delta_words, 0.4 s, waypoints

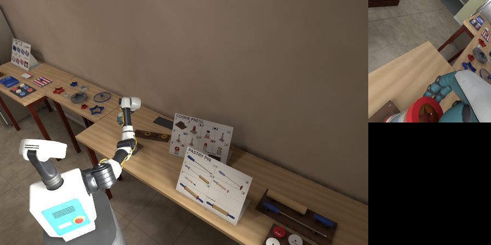R -476 1149 1381, 0 100 1, -93 0 36, 51, tips 15 12 124, 25 77 125, 5 78 125, -10 40 62, -21 40 55. Base. Camera 1380, -4 64 77, 100 6 0

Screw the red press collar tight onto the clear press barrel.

R right 1 down 8 near 1 cw 41 close 15t504543487i497477495m500477493r500501497l500501498 B500500500
